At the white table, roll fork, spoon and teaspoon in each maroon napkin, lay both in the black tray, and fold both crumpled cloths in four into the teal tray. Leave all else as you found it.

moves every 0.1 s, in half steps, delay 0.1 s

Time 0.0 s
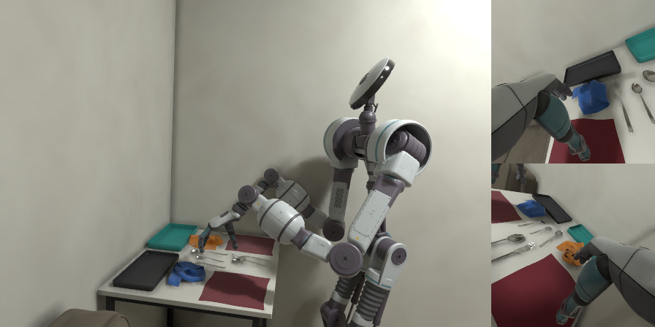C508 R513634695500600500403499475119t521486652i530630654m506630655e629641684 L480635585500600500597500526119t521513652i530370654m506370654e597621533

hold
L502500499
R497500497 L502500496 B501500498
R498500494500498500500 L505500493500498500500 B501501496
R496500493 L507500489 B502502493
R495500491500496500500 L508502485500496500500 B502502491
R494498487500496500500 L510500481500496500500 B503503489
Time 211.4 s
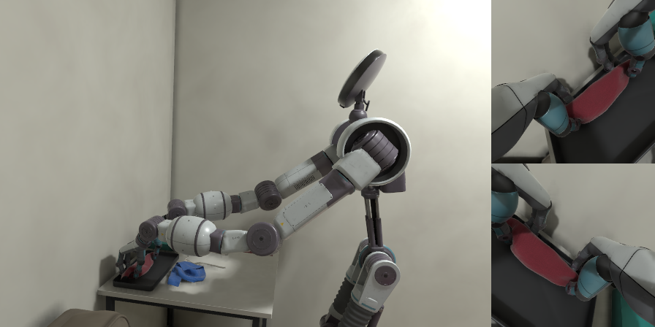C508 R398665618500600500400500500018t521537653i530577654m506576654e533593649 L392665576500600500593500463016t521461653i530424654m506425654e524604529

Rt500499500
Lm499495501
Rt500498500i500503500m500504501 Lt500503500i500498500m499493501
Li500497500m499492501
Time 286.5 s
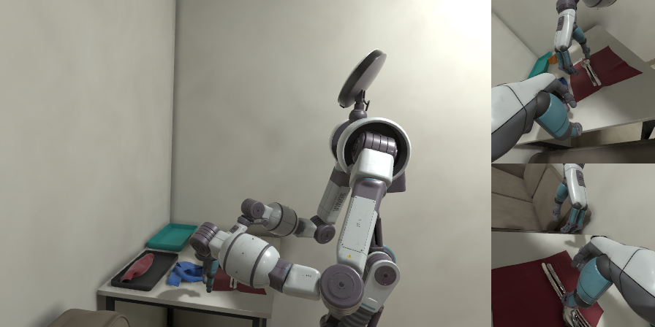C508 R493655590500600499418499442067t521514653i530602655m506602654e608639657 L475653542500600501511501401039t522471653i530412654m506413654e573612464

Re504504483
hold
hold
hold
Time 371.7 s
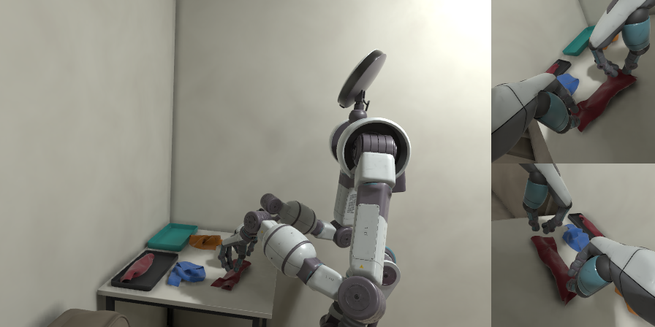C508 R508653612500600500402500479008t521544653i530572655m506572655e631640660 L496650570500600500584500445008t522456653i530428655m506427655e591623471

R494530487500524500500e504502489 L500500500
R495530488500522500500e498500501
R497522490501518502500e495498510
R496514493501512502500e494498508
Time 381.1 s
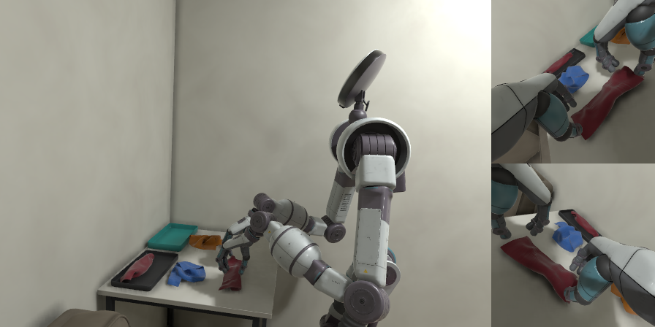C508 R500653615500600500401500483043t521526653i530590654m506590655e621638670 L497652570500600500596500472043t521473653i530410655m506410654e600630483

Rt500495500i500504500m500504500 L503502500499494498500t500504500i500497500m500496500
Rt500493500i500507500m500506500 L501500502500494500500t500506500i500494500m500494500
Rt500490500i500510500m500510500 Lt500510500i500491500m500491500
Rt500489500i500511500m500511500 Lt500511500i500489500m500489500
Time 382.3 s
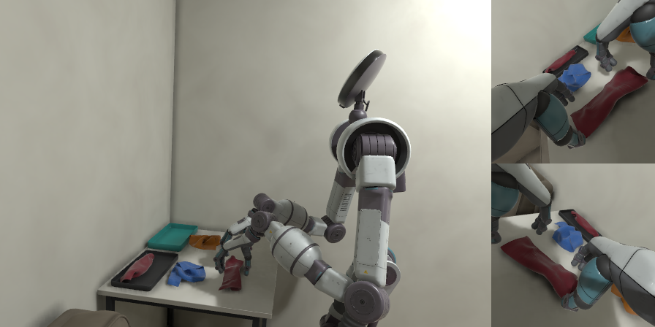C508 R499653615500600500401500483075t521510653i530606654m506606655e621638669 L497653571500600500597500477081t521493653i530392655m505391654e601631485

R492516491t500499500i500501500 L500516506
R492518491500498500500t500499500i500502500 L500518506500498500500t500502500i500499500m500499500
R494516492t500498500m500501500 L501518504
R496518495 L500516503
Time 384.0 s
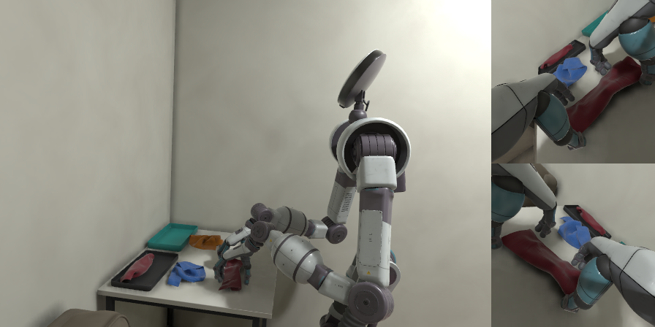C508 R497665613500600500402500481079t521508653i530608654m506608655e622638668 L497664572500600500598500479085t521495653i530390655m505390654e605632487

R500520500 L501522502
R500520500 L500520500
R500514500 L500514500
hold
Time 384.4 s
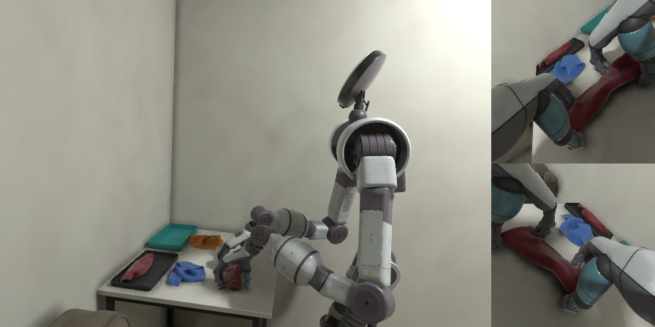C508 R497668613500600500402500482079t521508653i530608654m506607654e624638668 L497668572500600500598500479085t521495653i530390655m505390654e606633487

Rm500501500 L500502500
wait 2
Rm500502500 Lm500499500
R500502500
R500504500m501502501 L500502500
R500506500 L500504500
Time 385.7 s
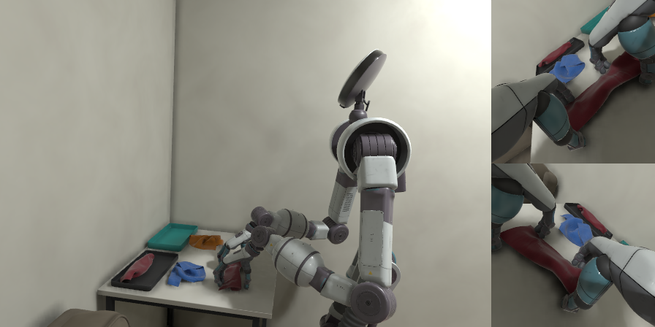C508 R497668613499600500402499482079t521508653i529607654m506608654e624638668 L498668572500600500598500479086t521495653i530390655m506389654e606633487

Rt501515500i500491500m500495500 Lt501485500i500509500m500505500
Rt501518499i500489500m500493500 Lt501480500i500512500m500507500
Rt501517499i500489500m500492500 Lt501481499i500512500m500508500
Rt500508500i500493500m500494500 L497504500i500509499m500508499
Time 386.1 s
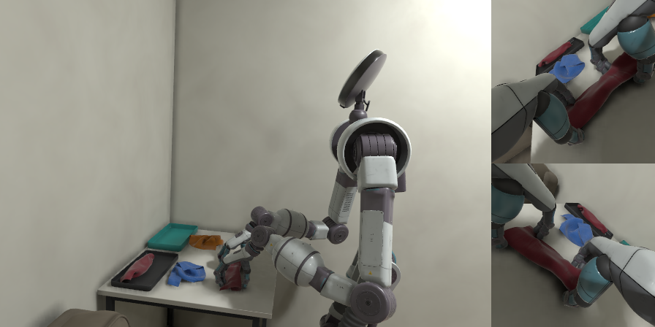C508 R497668613500600500402500482056t522524653i529599655m506601654e624638668 L498668572500600500598500479062t522480654i530401655m506396654e606633487

Rt499497500i500497500m500496500 Lt500496499i500505499m500507500
Rt499495500i500498500m500496500 Lt499506500i500501500m500505500
Ri500498500
Rt500496500i501500500m500499500 Lt499508501i500497501m500500501
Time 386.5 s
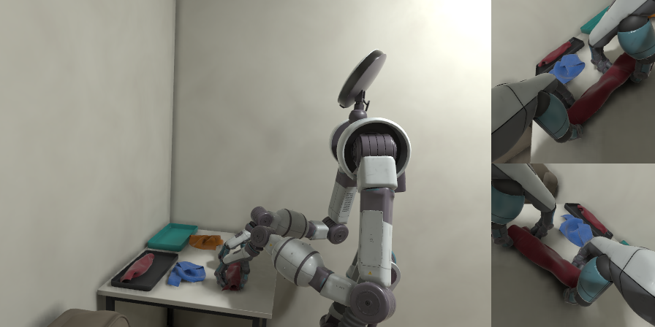C508 R497668613499600500402499482053t521523653i529596655m506596654e624638668 L498668572500600500598500479054t522478653i530405654m506403654e606633487

Rt500495500i500502500m500503500 Lt500507500i500494500m500496500
Rt500493501i500504500m500505500 Lt500508500i500492500m500494500
Rt500493501i500505500 Li500492500m500494500
Rt500494500 Lt500505500i500493500m500495500
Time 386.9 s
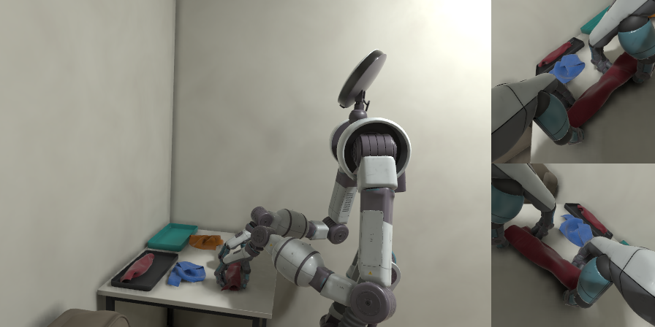C508 R497668613500600500402500482060t521518653i530599654m506600654e624638668 L498668572500600500598500479068t522486653i530399654m506398654e606633487

Rt500494500i500504500 Lt500504500
Lt500502500i500496500m500497500
Ri501504500
Rt500502500i500500501m500499500 Lt500497500i500501500m500501500
Rt500504500i500498500 Lt500496500m500501500
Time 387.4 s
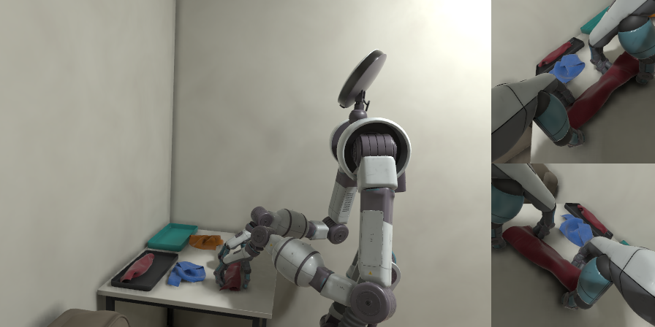C508 R497668613500600500402500482066t521514653i530601655m506600654e624638668 L498668572500600500598500479073t521488653i530394654m506395654e606633487

Rt500510500i500494500m500498500 Lt500489500i500507500m500503500
Rt501514499i500491499m500497500 Lt501482499i500511500m500505500
Rt501517498i500489499m500495499 Lt501480498i500513499m500507499
Rt501514498i500490499m500495499 Lt501483498i500512499m500508499
Rt500510499i500491500m500494500 Lt500492499m500507500
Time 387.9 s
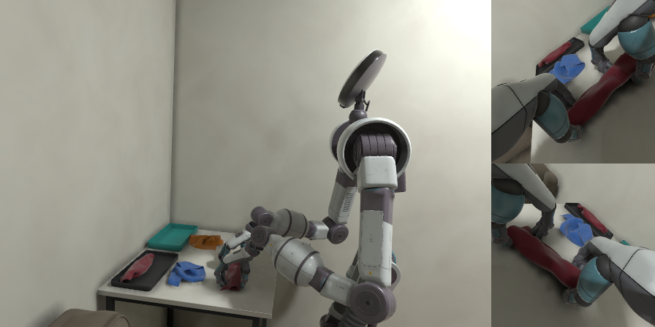C508 R497668613500600500402500482046t522528652i530593654m506596654e624638668 L497668572500600500598500479047t522471652i530405654m506401654e606633487

Rt500505500m500495500 Lt500500501i500503500m500505500
Rt500500501i500496500 Lt499503501m500504501
Ri500496500m500497501 Lt499504501
Lt499506501i500499501m500500501
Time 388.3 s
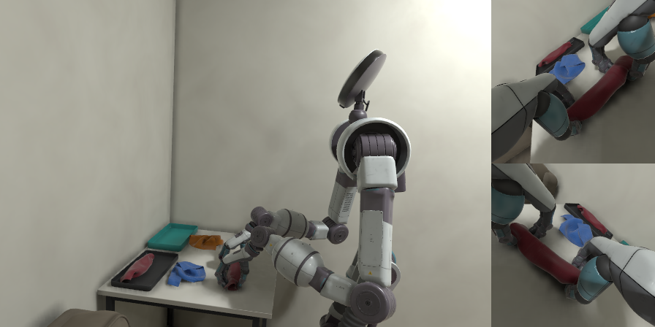C508 R497668613499600500402499482037t522533652i530589654m506591653e624638668 L497668572500600500598500479038t522467652i530410654m506408654e606633487

Rt500498500i500498500 Lt499509501i500498501
Ri500498500m500498500 Lt500509501i500497501m500498500
Rt499498501 L500504500t500508501i500496500
Lt500507500m500499500
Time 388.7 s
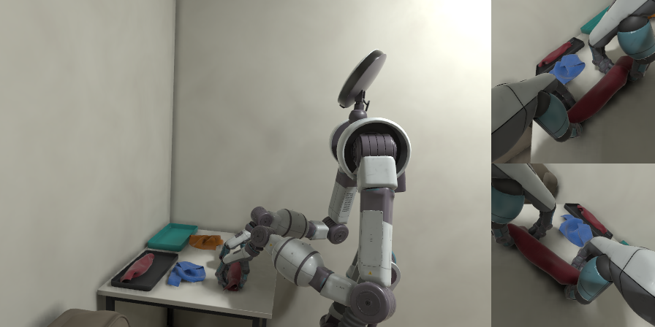C508 R497668613499600500402499482037t522531652i530589654m506588654e624638668 L498668572500600500598500479047t521475653i530409655m506407654e606633487

Rt500498501 Li500496500
Rt500498500 Lt500505500
hold
Lt500499500i500500501m500501500
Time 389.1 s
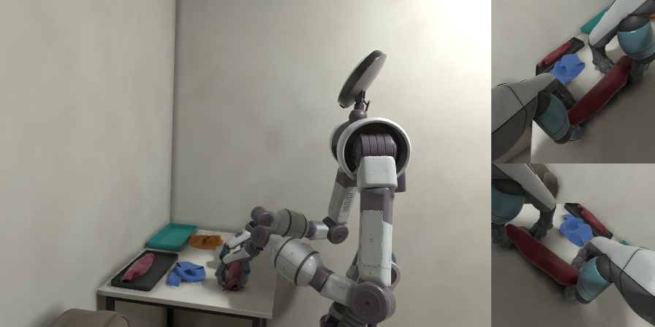C508 R497668613500600500402499482037t522530653i530588654m506588654e624638668 L498668572500600500598500479053t521479653i530406654m506407654e606633487

Ri500499500 Lt500497500i500501500
Rt500497500i500501500m500501500 Lt501489499i500506499m500503499
Rt500497501 Lt501482498i500511498m500505499
Rt500499501i500499500m500499500 Lt501481497i500512498m500506499
Rt500502500i500498500 Lt501484497i500509499m500506499
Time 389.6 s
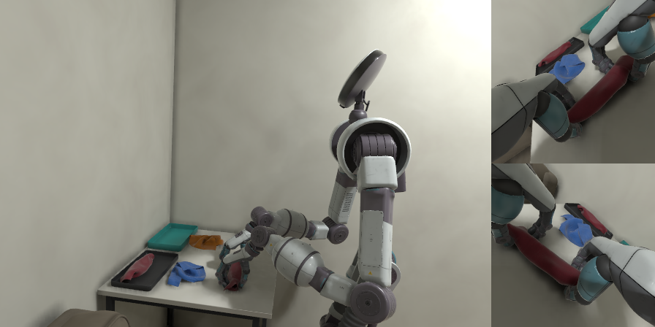C508 R497668613500600500402500482038t522530653i530588654m506588654e624638668 L498668572500600500598500479031t522465651i530416653m506411653e606633487

Rt500506499i500495499m500497499 Li500506499m500506499
Rt500508498i500494499m500497499 Lt500498500i500503500m500504500
Rt500509498i500493499m500497499 Lt499502501i500501500
Rt501513497i500492498m500496499 Lt499503502i500500501m500502501
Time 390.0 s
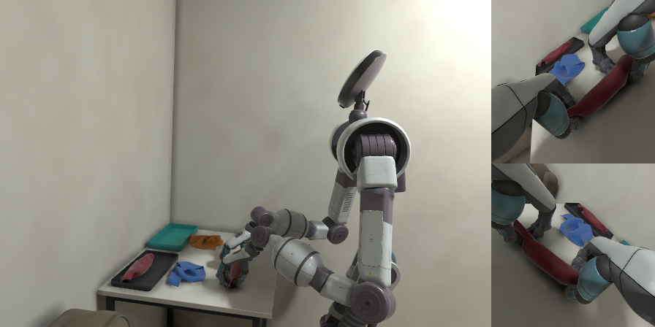C508 R497668613500600500402500482030t521534652i530585654m506585654e624638668 L497668572500600500598500479021t523459650i530420653m506416653e606633487

Ri500492499 Lt499504502
Rm500497500 Lt499504501i500499501
Rt501510498i500491498m500497500 Lt500501500i500501500m500502500
Rt501509498i500491498m500496499 Lt500502500
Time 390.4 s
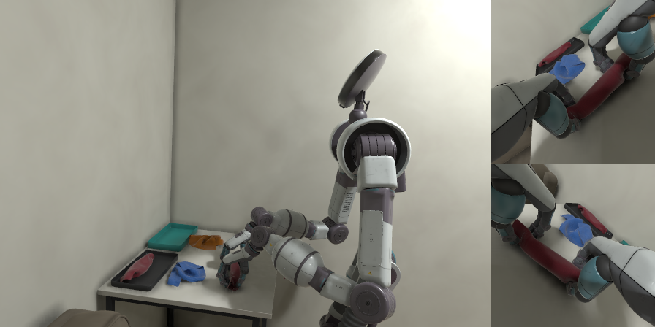C508 R497668613499600500402499482020t522541651i530582654m506582653e624638668 L497668572500600500598500479024t522463652i530419654m506418654e606633487

Rt501510498i500490498m500496499 Lt500498500i500503500m500502500
Rt501509498m500496499 Lt501493498i500505499m500503499
Rt501509498i500491498 Lt501487497i500509498m500504499
Rt501509498m500496500 Lt501486497i500509498m500505499
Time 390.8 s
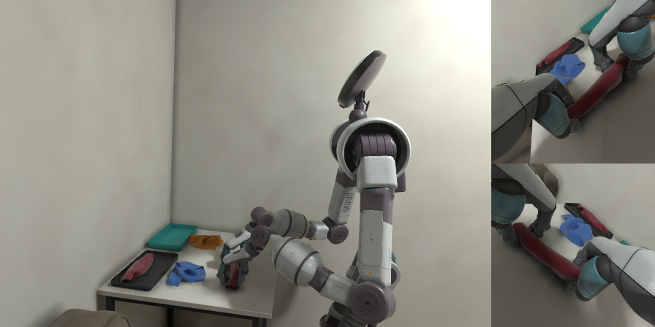C508 R497669613500600500402500482014t521544650i530578653m506579653e624638668 L497668572500600500598500479016t523458651i530422653m506421653e606633487

Rt502509498i499491498
Rt502508498m500496500 Li500508498m500504499
Rt502509497i499492498 Lt500491497i500509498m500504499
Rt502510497m500496499 Lt500491497
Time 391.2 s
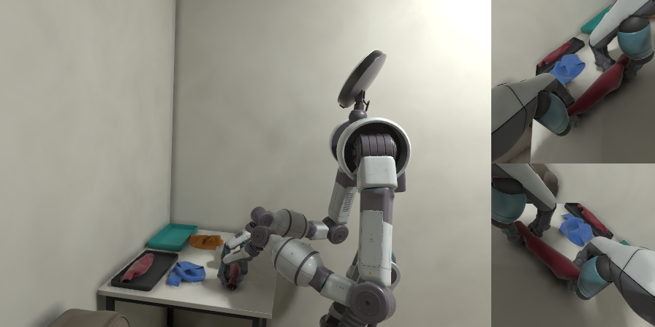C508 R497669613500600500402500481009t521546651i529574653m506576653e624638668 L497668572500600500598500479009t523454651i530424653m506425653e606633487

Ri500493498 Lt500490497i499509498
Lm500502500
Ri500493498m500497499 Li500510497m500503500
Lt500490497i500510497
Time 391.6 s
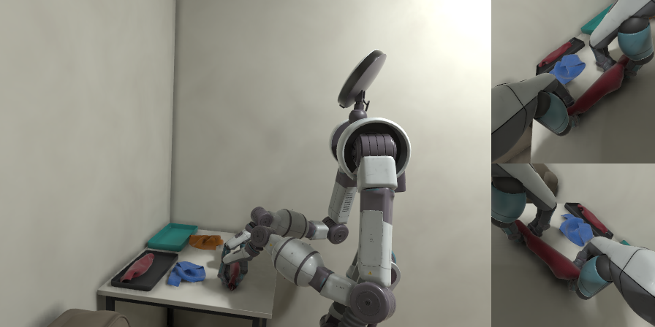C508 R497669613500600500402500481005t520547650i529573652m506574653e624638668 L497668572500600500598500479007t523453651i530425654m506427653e606633487

Rt503509497m500497499
Lt500489497i500511497m500503499
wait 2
Rt503510497 Lt501488496
Li499512497m501503499
Ri500493498
Rm500497499
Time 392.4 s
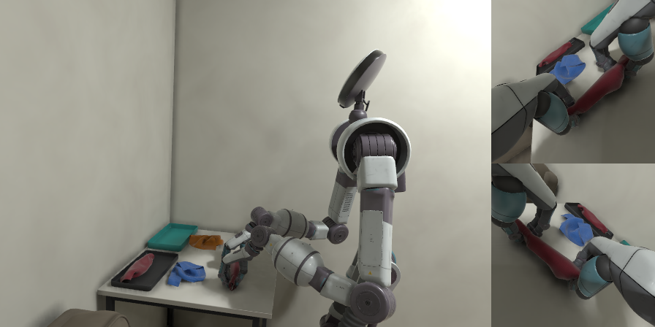C508 R497669613500600500402500481005t520548650i529572652m506574653e624638668 L497668572500600500598500479006t523453651i529425654m506428653e606633487

Li500512496m500504499
Lt500487496
R500500500 L502504499
R500494500 L502498499
R500488500 L500492500i500512496
R497484500 L500488500e490496495
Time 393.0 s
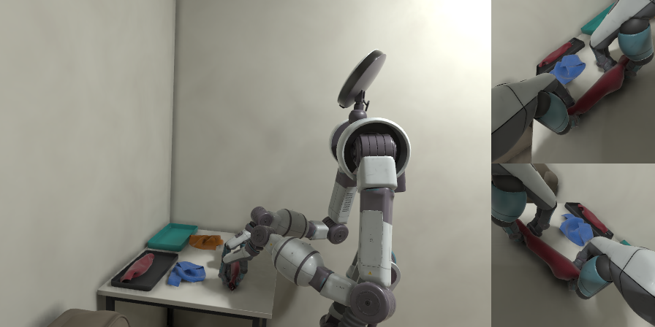C508 R498668613500600500402500481004t521548650i530572652m506574653e624638668 L497667572500600500598500479006t523453652i530426654m506429653e606633487

R497484500 L500484500t501486495
R498482501m500497499 L500484500m500503499
R498482501 L500482500
R498482501 L499482498
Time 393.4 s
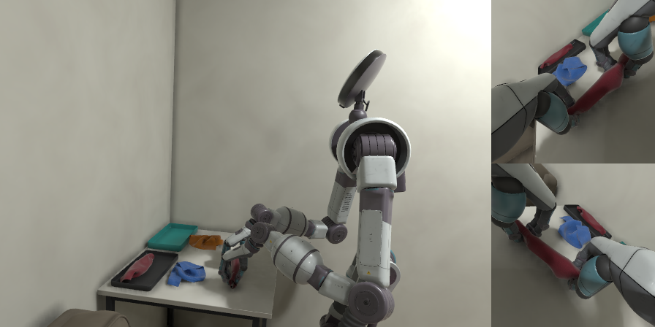C508 R497664613500600500402500481002t521549650i530571652m506573653e622638668 L497663572500600500598500479004t523453652i530427654m506429653e604632486

R498482501 L497482497
R498482504 L496484498
R498486504 L497486500
hold
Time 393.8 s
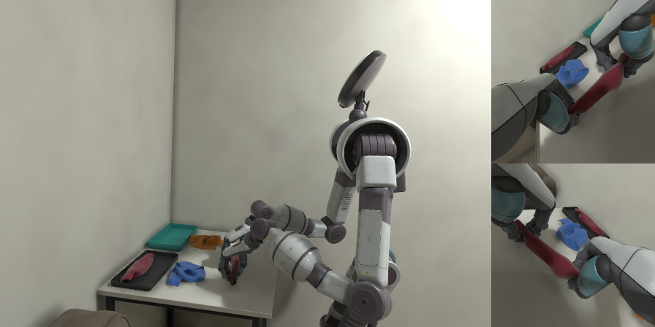C508 R497660614500600500402500481002t522550650i530571652m506573653e621638668 L497660572500600500598500479004t523452651i530427654m506429653e602632486

Ri500494498
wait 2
R494488500 L493486498
R489472499 L487472498
R480458498 L476458497
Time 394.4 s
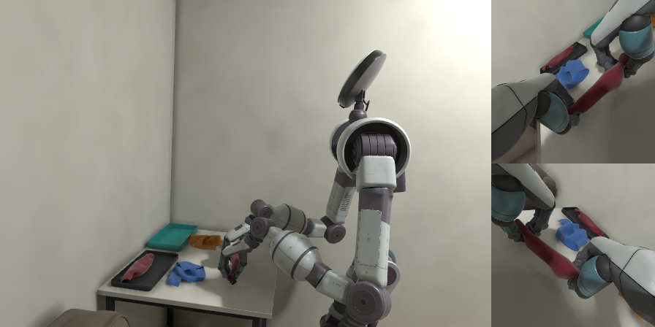C508 R496659613500600500402500481002t522550650i530571652m506573653e619638668 L496658572500600500598500479004t523452651i530427654m506429653e600632487

R475458498500502500500 L472456498499502498500
R470460499 L465460499
R466466500500502500500 L463470497500504500500
R463474500500504500500t501509497 L459476498
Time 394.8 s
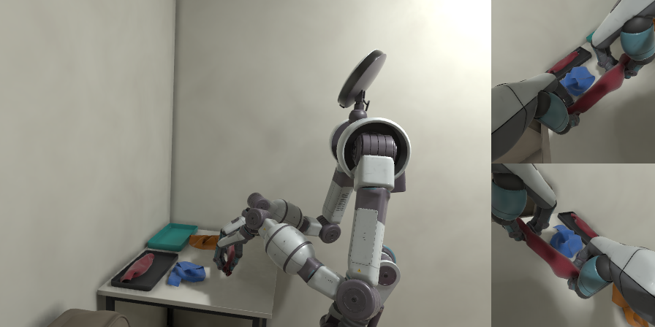C508 R490650613500600500402500482002t522550650i530571652m506573653e611637666 L489649571500600500597500477004t523452651i530427654m506429653e592631488

R457480499500504500500 L455480499500504500500
R453484500500504500500e451492495 L449482499
R449484502500504500500i500493498e448488497 L445486500500504500500
R446486501m500497499e444482511 L442488500
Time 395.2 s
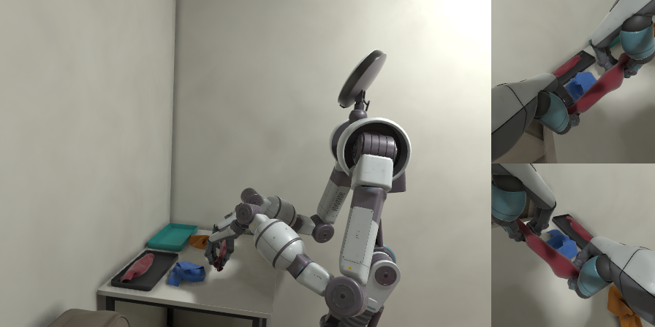C508 R480646613500600500401500485001t522550650i530571652m506573653e601636664 L478645571500600500597500475004t523452651i530427654m506429653e582630490

R445486500500504500500e440476525 L441488498500504500500
R445492500e443478517 L441492498500504500500
R444494503500504500500e452484499 L442494500
R446498501e458486491 L442498500500504500500
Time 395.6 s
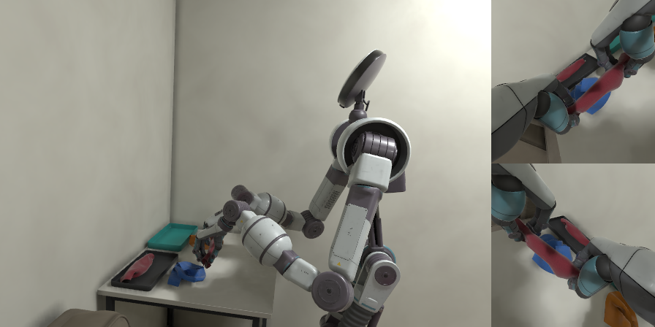C508 R470644613501600500401501487001t522550650i530571653m506572653e589631667 L468643571501600500596499473004t523452651i530427654m506429653e573628492

R448498500500504503500e456480506 L443500498
R448500497e452474520 L442500497500504503500
R448502500500504500500e454476513 L443502498
R448500500e457480499 L443502498
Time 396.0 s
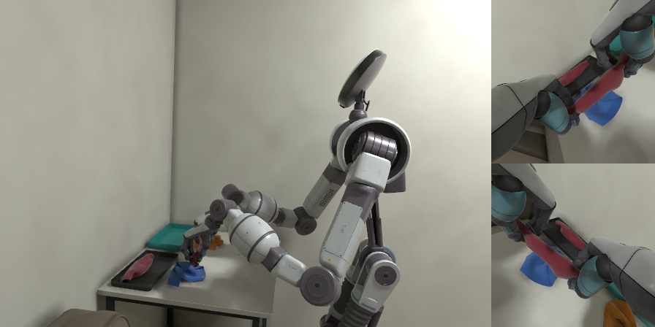C508 R458644613501600500401501490001t522550650i530571653m506572653e579627668 L454643571500600500596500470004t523452651i530427654m506429653e564625495

R446500499498504501500e457476505 L443502498500504500500
R446502499e453470516 L445502497
R446502501501502502500e455472509 L443502498
R449502502501502502500e461476497 L443502498500504503500
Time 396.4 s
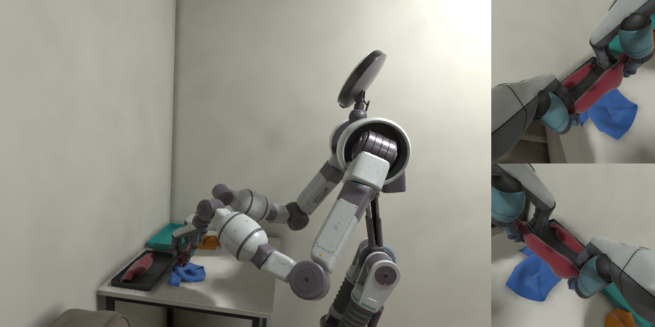C508 R448644612501600500400500492001t522550650i530571653m506572653e569621669 L444643571501600500595499469004t523452651i530427654m506429653e556622498

R449502499498504501500e459472501 L443504498
R448502500498504501500e457466511 L445504497
R449506502e460470505 L448504500500502500500
R450510503e467478492 L448508500
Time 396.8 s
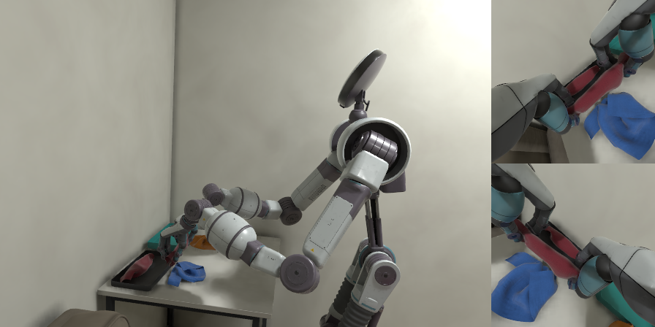C508 R437644612501600500400501494001t522550650i530571653m506572653e560615669 L433643571500600500594500467004t523452651i530427654m506429653e548619501

R452512502e470482483 L448512500
R452518502501502502500e473484481 L448520500500502503500
R454524502 L449524499
R457526502 L452526499500502500500
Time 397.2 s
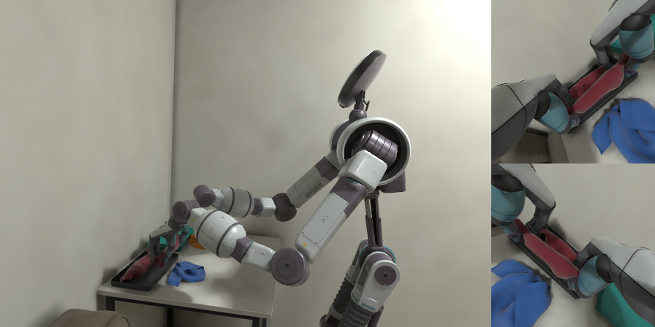C508 R427647612501600500400501495001t522550650i530571653m506572653e553611665 L422646571500600500594500466004t523452651i530427654m506429653e542616506

R459524504498502501500 L456526501
R467522504 L466522500i500511497
R477516504 L476518499
R490510503 L489510499
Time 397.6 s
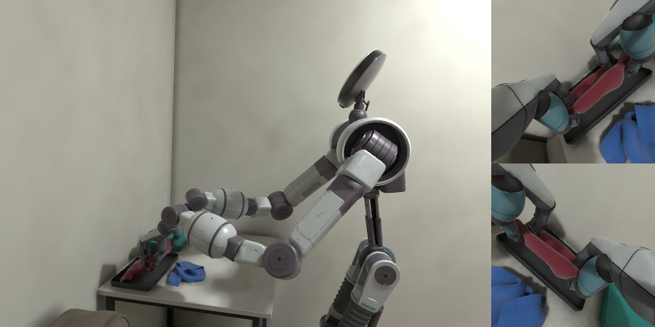C508 R419652613501600500400501495001t522550650i530571653m506572653e549608662 L413651572501600500594499465004t523452651i530428654m506429653e537613509

Li499511496m500504498
L502502499
Lt500487496m500503499
L500502497
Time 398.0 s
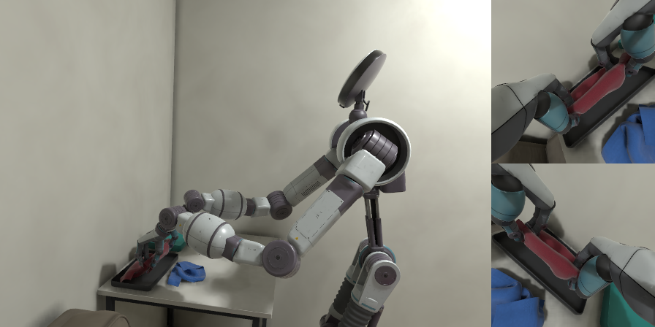C508 R418652613500600500400500495001t522550650i530571653m506572653e549608661 L412651572501600500594500465002t523451651i530428654m506431652e537613510

R500502500
Li500512496m500503499
Lt500487495
hold
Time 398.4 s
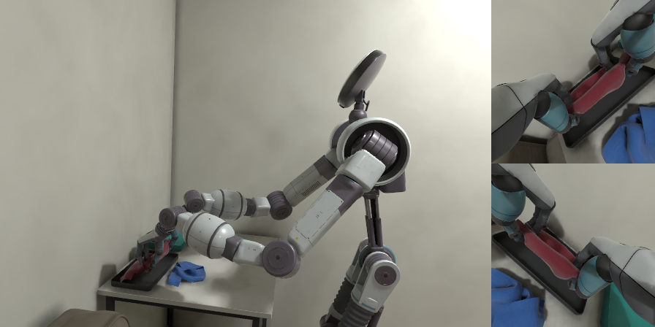C508 R418652613500600500400500495001t522550650i530571653m506572653e549608661 L412652572501600500594500465001t524451652i530428654m506431653e537613510

Rm500497499
Ri499493498
hold
R501502502 L500502500
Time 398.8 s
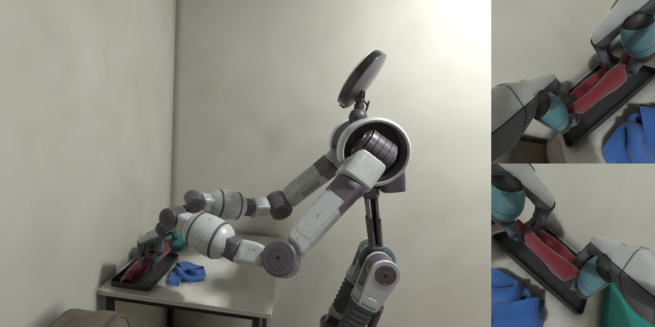C508 R418652613500600500400500495001t522550650i530571653m506572653e549608661 L412652572501600500594500465001t524451652i530428654m506431653e537613510

R501508502t502510497 L500508500
R500514500 L500514500
R497520500i500492498 L499520498
R497522500m500497499 L497522500
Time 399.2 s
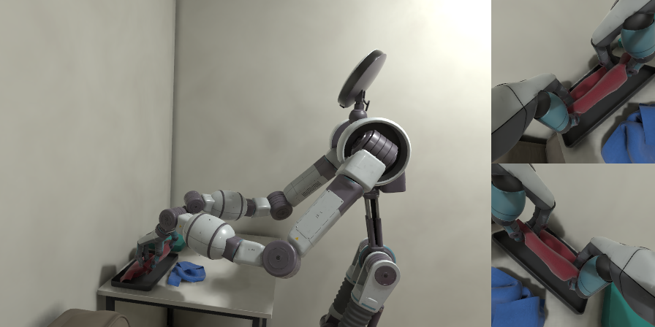C508 R418654613500600500400500495001t522550650i530571653m506572653e549609661 L412654572501600500594499465001t524451652i530428654m506431653e537613510

R498522501m500496499 L497524500
R497522503t502511497 L497522500
R496520501 L497522500
R494522502i499491497 L494520500
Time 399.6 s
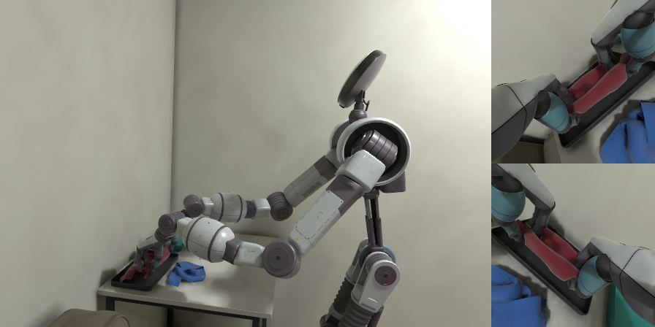C508 R417660613500600499400500495001t522550651i530571654m506572653e549609660 L411659572501600500594499465001t524451652i530428654m506431653e538614511

R493522501t502512496m500495498 L493520501
R491520502 L490520501
R490516503 L488518502
R490514503t502512496 L491514502
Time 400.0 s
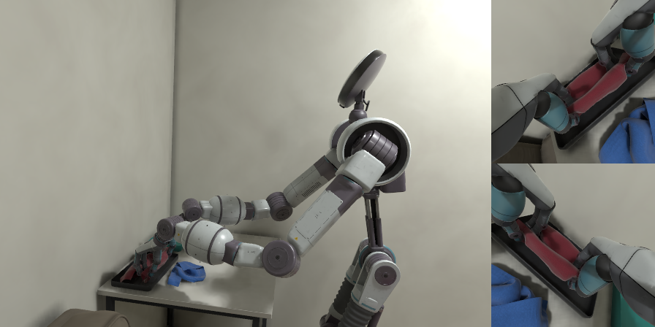C508 R416663613500600500400500495001t521550651i529571654m506571654e549609658 L410663572501600500594499465001t524451652i530428654m506431653e537614513

R491510502 L493510501
R494506502i500490497 L494506500m501504499
Li499512496
hold
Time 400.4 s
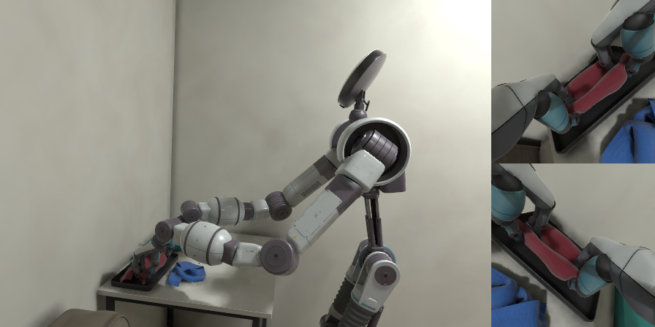C508 R415666614500600499400500495001t521550651i529570654m506571654e548608657 L408664572501600500594500465001t524451652i530428654m506431654e536613514

Ri500490496 Lt500486495i499512496
Rm501495498
L499506498
R500502500 L500510497t500489497i500510497m500503499
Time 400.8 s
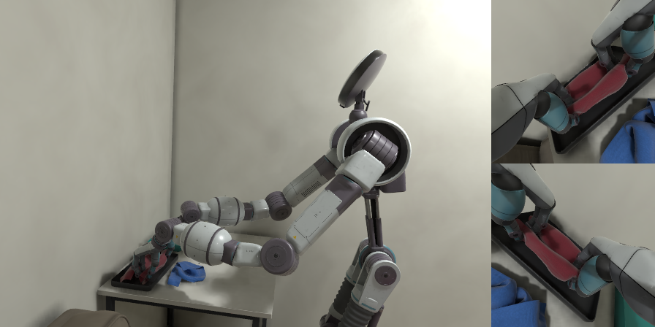C508 R414666614500600499400500495001t522550651i530570654m506571654e548608657 L408664572500600500594500465001t523451652i530429654m506431654e536613514

Rt501511496i500492497 L500512497t499494498i500507497m500501499
Rt501509497m500496499 Lt498498500i500504499m500499500
R497500500t501508498i499494498 Lt498499500i500503499
Rt500502499i499497499m500499499 Lt498501501i500501500m500498501
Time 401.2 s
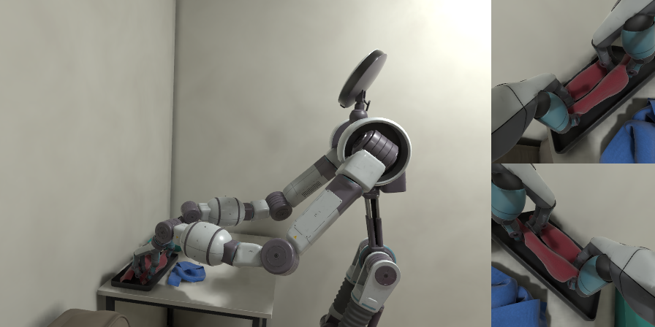C508 R415666614500600500400500496001t522549652i530570654m506571654e548608657 L408665572500600500594500465004t523453653i530429654m506431654e536613514

Rt500494501i500504500m500503500 Lt498505500i500497500m500495501
Rt500492502i500505501m500505501 Lt499505500i500496500m500494501
Rt500491502i500506501m499505501 Lt499505500i500496500
Rt500493501
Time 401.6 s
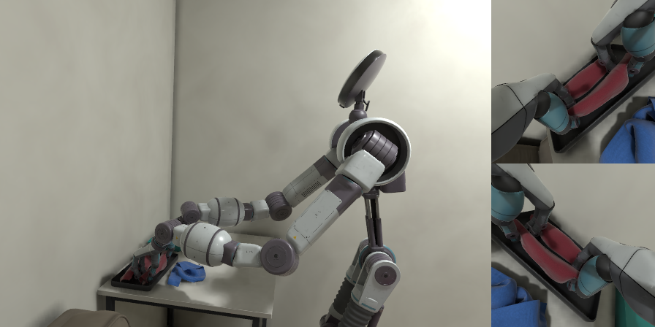C508 R414666614500600500400500496013t521542653i530575655m506575655e548608657 L408666572501600500594499465013t522459653i530425654m506425655e536613514

Rt500494500i500503500m500503500 Lt500503500i500497500m500497500
Rt500498500 Lt500502500i500498500
hold
Rt500501500
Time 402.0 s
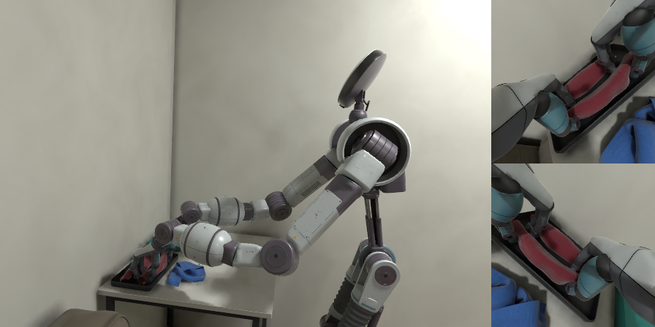C508 R414666614500600500400500496020t521537654i530578655m506578655e548608657 L408666572501600500594500465019t521461653i530423655m506423655e536613514

Rt500499500i500503500m500502500 Lt500503500i500498500m500498500
hold
Ri500502500 Lt500502500
Rm500501500
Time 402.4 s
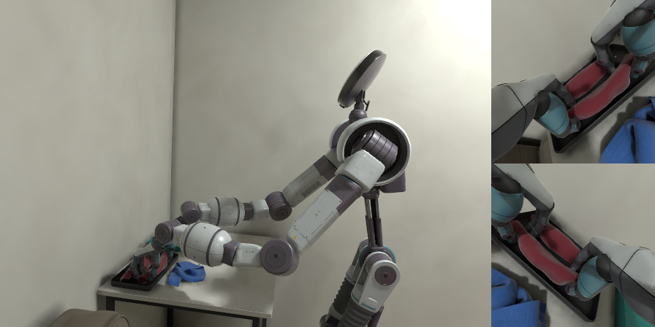C508 R414666614500600500400500496023t521536654i530580655m506580655e548608657 L408666572501600500594500465023t521464653i530421655m506421655e536613514

Rt500498500i500502500m500502500 Lt500502500i500497500m500497500
Rt500497500m500503500
Ri500502500
hold
